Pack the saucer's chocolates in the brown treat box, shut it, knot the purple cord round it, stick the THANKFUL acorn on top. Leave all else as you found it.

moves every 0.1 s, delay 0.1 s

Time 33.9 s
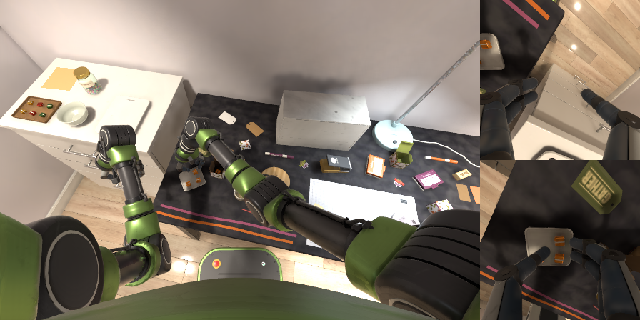C562 R447703349500600501586499552029t500476645i512523646m488523647e515635290 L392686331500600501405500470065t500542642i512459642m488459643e436654258 E500562

R502515498499507500500
R502524497499508500500
R502527498
R501522498500503501500t500505500i500496500m500495500
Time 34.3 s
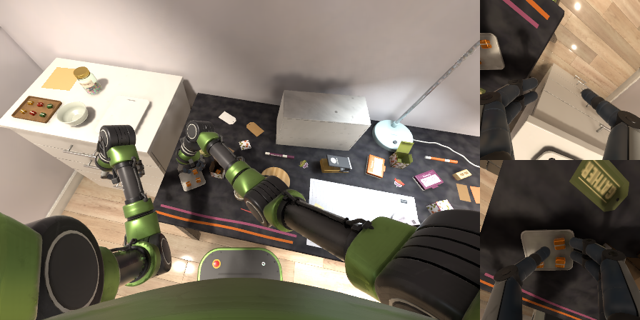C562 R448709348500600499589500546029t500476645i512523646m488523647e515635290 L392686331500600501405501470065t500542642i512459642m488459643e436654258 E500562

R501513499
Rt500505500i500496500m500495500
Rt500505500i500496500m500495500
Ri500496500
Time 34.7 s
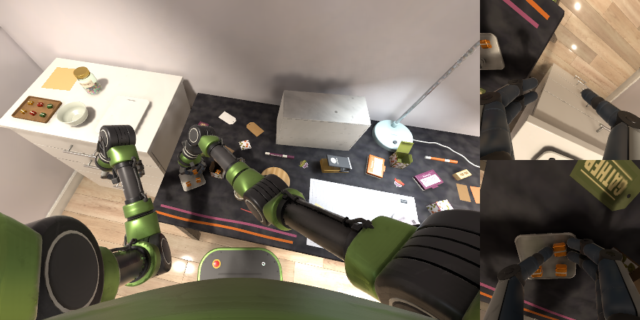C562 R448713348500600500590501544020t500481645i512519646m488518647e515634291 L392686331500600501405501470065t500542642i512459642m488459643e436654258 E500562

Ri500496500m500499500
Rt500502499i500499500m500498499
Rt500506497i500497498m500495498
R501491499
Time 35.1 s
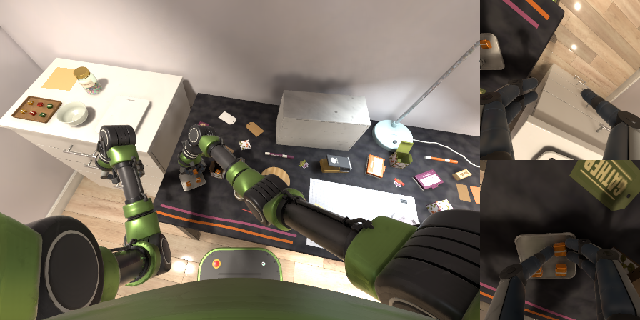C562 R448713349499600500590501544017t500483645i512517647m488517647e515634291 L392686331500600501405501470065t500542642i512459642m488459643e436654258 E500562

R501473499t500506498i500496499m500494499
R503459499500503500500
R508456498500508500500m500494498
R514464496500514499500
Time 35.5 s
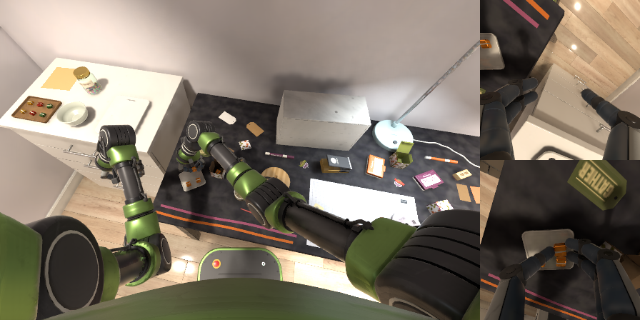C562 R448705348499600500590501543015t500484645i512516646m488516647e516636289 L392686331500600501405501470065t500542642i512459642m488459643e436654258 E500562

R520473496500520500500
R524481495500526500500
R528487495500530500500
R529490494500532500500
